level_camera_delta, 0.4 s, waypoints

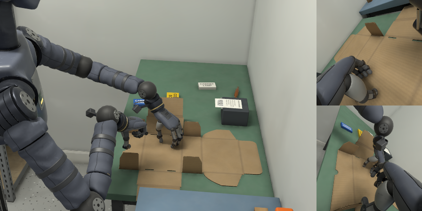R -68 882 1250, 18 98 9, 54 -18 82, 37, tips 15 11 113, 15 82 113, 7 43 75, -10 40 66, -22 39 60. L 52 967 1367, 0 100 1, -85 0 53, 40, tips 14 -20 124, 21 -74 125, 4 -75 125, -12 -76 122, -28 -77 110. Base. Camera 1785, 1 50 86, 100 -2 0

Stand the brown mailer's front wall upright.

R502502502499500500501t500500500i500500500m500500500r500500500l500500500 L497519504501500501510t501508501i500496500m500500500r500499500l500500500 B500500500
